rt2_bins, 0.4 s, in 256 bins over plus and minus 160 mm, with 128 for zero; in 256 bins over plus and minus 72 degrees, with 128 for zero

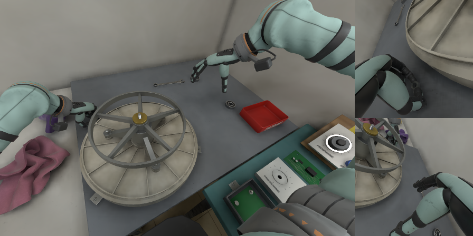R 430 -322 194, 0 -1 -100, 82 57 0, 81, tips 13 -10 103, 20 89 104, 5 90 105. L 599 36 -2, 0 0 -100, -50 86 0, 6, tips 15 -25 90, 15 -49 92, 6 -38 53. Base. Head -30 38. Camera 181 -44 434, 53 -39 -75, -48 -87 11

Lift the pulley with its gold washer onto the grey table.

0 128 128 128 128 128 128 0 128 128 128 128 128 128 128 128 128 128 128 134 128 128 128 208 128 130 128 127 120 128 128 128 132 128 128 128 128 128
